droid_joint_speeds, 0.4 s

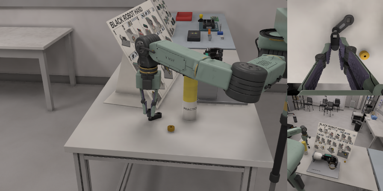R joints -71 97 82 110 81 95 50, 671 123 60, 1 0 -100, -100 0 -1, 17. Torso joints 619. Base. Camera 512 1155 609, 15 -89 -43, -99 -16 -2

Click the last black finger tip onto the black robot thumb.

[0.00, -0.01, 0.00, 0.01, 0.00, 0.00, 0.06, 1.00, 0.000, 0.000, 0.000, 0.000]
